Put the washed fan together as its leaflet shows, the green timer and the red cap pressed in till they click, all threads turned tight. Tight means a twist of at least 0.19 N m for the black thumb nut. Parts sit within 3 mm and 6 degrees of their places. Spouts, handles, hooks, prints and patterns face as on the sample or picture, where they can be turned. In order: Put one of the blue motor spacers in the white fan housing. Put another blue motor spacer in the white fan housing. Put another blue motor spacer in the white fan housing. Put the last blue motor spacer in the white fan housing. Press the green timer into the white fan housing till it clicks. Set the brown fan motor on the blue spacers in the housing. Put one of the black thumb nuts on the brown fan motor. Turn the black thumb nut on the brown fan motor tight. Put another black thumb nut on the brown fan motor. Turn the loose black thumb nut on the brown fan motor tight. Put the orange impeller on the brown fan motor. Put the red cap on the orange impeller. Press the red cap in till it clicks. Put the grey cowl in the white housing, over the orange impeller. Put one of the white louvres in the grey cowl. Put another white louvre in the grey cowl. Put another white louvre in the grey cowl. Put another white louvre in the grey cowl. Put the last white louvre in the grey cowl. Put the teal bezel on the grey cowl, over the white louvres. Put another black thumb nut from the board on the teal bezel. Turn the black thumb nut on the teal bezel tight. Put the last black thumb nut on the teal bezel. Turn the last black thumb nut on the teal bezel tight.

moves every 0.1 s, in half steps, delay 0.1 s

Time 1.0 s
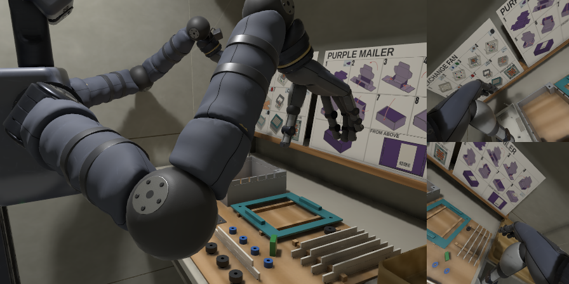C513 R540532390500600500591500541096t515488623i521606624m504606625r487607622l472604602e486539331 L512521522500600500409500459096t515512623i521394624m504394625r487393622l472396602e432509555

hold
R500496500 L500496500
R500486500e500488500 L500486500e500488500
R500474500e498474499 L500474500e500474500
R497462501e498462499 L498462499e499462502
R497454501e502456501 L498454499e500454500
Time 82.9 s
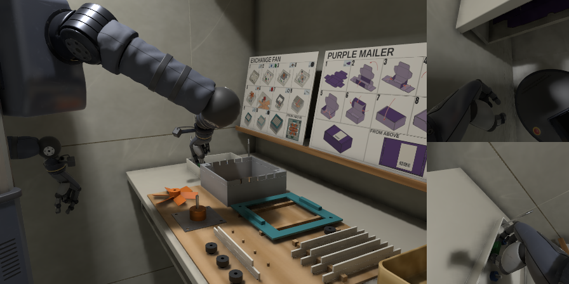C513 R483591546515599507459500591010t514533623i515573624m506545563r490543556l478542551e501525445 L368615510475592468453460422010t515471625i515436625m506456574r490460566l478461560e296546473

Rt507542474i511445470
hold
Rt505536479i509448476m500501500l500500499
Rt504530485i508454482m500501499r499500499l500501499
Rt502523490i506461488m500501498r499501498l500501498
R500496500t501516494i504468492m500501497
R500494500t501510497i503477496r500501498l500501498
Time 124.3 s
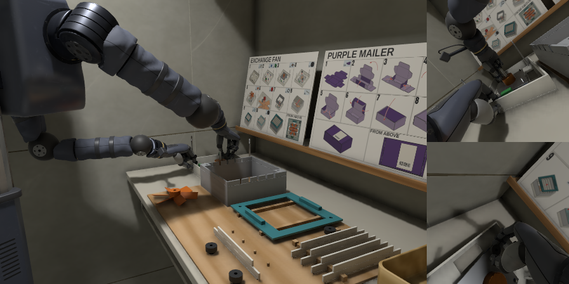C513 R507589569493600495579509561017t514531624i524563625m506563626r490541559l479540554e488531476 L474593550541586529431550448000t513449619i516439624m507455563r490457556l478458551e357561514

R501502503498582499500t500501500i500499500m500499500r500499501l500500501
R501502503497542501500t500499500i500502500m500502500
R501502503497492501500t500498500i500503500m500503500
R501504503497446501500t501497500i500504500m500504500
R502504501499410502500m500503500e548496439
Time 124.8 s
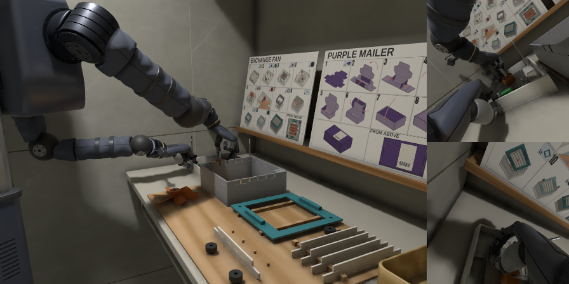C513 R507589569492600500599508512021t514528625i524565625m506564626r490540559l478540554e480532486 L474593550541586529431550448000t513449619i516439624m507455563r490457556l478458551e357561514

R502502501499392502500
R502502501499388502500m500502500r500500501l500500501
R501504503499392502500r500500502l501499502e544468466
R503502504502406501500l501499504
R504502502502418501500t501500500i499500500m500500499r500500502l501499504
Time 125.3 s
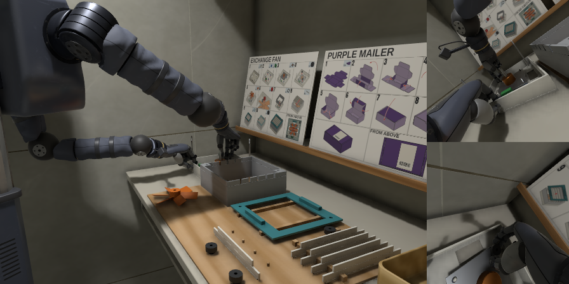C513 R507589569496600491547509588027t514526625i524568626m506568626r490540560l478540555e492528472 L474593550541586529431550448000t513449619i516439624m507455563r490457556l478458551e357561514

R504502502501420503500r500500502l500500503
R504504502499420502500r500500502
R503502504500420500500r500500502
R501504503500426500500t500506500i500495500m500496500r500500503
R501504503500436500500
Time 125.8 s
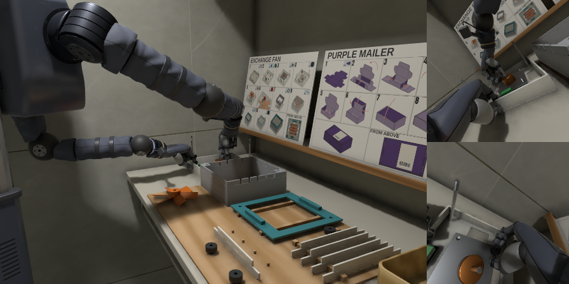C513 R507589569503600491472509596027t515526625i523568626m506568625r490540564l478539559e493523477 L474593550541586529431550448000t513449619i516439624m507455563r490457556l478458551e357561514

R501502503500454500500i500494500m500496500
R504502502500478500500t500500499i500494500m500495500
R504504502t500500499i500499499m500498500
Rt499507498i500497499m500499499
Rt500513497i499496498m500498498r500500497l501500498
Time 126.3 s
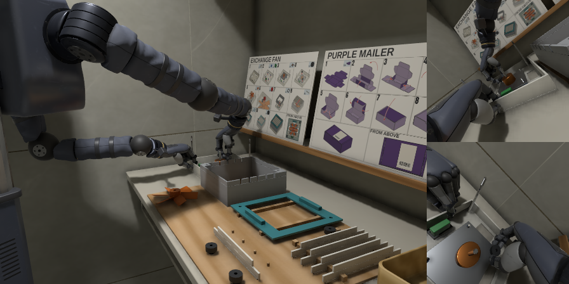C513 R507589569505600493442509581020t516528624i524563626m506563626r490540566l478539559e489520486 L474593550541586529431550448000t513449619i516439624m507455563r490457556l478458551e357561514

R504502502499512502500t500514496i499494498m500497498
R504502502499534502500t500512497m500496498r500500497l501501497
R503502504500558500500m500495498r500500497
R503502504500574500500r500500497l501500498e516526441
R503504504500582500500t501512497r500500497l500500498e495542453
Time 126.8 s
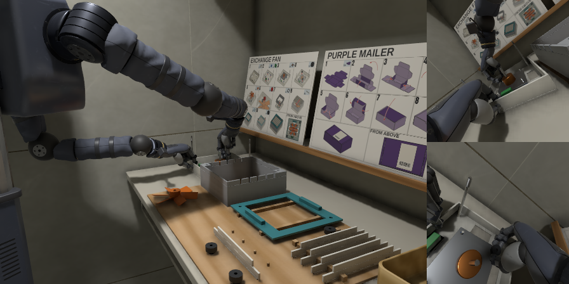C513 R507589569503600491470509595017t515531624i524563625m507564625r490540562l479540556e492523479 L474593550541586529431550448000t513449619i516439624m507455563r490457556l478458551e357561514

R503502504500586500500e474556467
R504502502500590500500t502513496i499494498m499494498r500500497l500500498
R505504503500592500500l500501498
R505504503500598500500r500501498l500501498
R504502502500606500500r500501498l500501498
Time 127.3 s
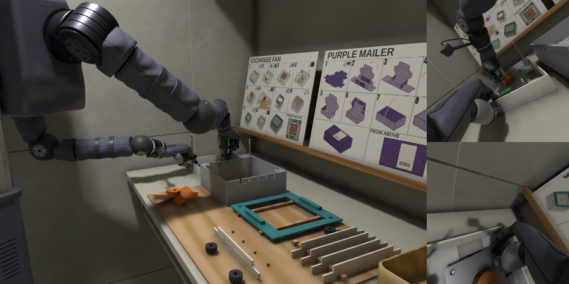C513 R507589569495600493551509586017t515531624i524562625m506564625r490540558l479540553e488534472 L474593550541586529431550448000t513449619i516438624m507455563r490457556l478458551e357561514

R504502502498610499500
R505502503498610499500t502510498i499495499m500495499
R504502502498590499500t501503500i500498500m500498500r500500501l500500501
R502502501498560499500t500499500i500501500m500501500
R504502502500512500500t500498500i500502500m500502500
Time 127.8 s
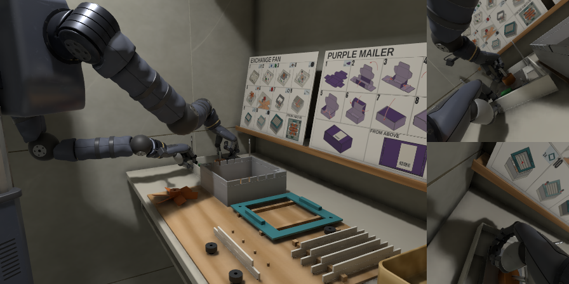C513 R507589569491600499599509511018t515530625i524563626m506565625r491541557l478541552e475537485 L474593550541586529431550448000t513449619i516439624m507455563r490457556l478458551e357561514

R504504502500464500500t500497499i500503499m500503499
R503504499499422502500i500503500
R502502501499396502500m500500499e554498433
R502502501500386500500t500499500m500499500r500500501
R503502504500388500500i500501500m500500501r500500503l500500502
